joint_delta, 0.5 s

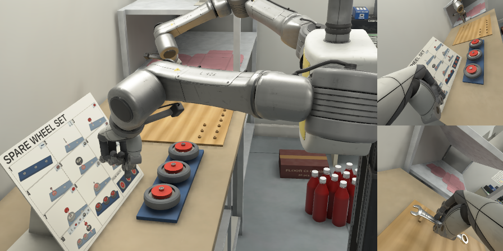R joints 95 70 -116 74 -105 78 -63, 652 -547 86, 4 -8 -100, 0 -100 8, 9, tips 16 37 134, 25 62 136, 7 62 135, -11 47 60. L joints 63 111 -58 121 123 -51 -23, 500 442 232, 0 0 -100, -71 70 0, 0, tips 23 -48 87, 19 -51 134, 7 -47 81, -11 -44 71. Torso joints 657. Base. Camera 186 1226 708, 20 -89 -41, -98 -20 -4

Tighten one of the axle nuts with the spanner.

R561484498659489551575491t501514495i499492497m499494497r500499500 Lt500500500i500499500m500500500r500500500 B500500500
